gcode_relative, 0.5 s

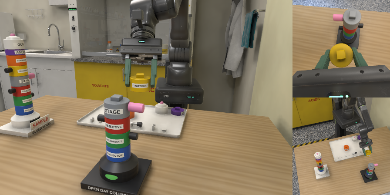R 728 -145 210, 57 2 -82, 4 -100 0, 55. Base. Camera 1275 -80 331, -95 -8 -28, -9 100 1

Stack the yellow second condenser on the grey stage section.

G91 G1 X98.2 Y-31.4 Z28.5 A0.0 B0.3 C-13.5 S45.3
